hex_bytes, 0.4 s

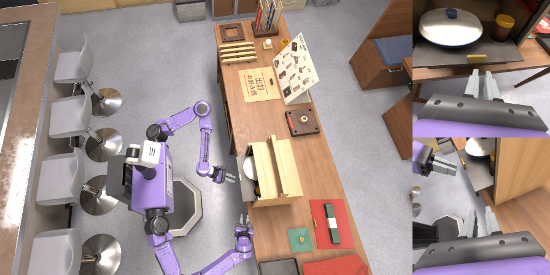R 155 1457 156, 13 63 77, 99 -1 -16, 21. L 100 1484 381, 81 56 -15, -19 0 -98, 16. Base. Camera 1602, -4 91 41, 100 4 0

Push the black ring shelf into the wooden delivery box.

67F86169895A7F56F0C63800800800800800800D59800800800
